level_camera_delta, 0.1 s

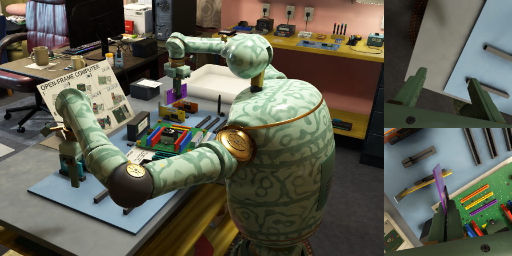R -53 605 1592, 1 100 1, 77 0 -64, 1. L -286 592 908, 0 100 0, 32 0 95, 63. Base. Camera 1595, 1 44 90, 100 -2 0

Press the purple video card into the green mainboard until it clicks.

R500502476500455499499 L500500500 B500500500
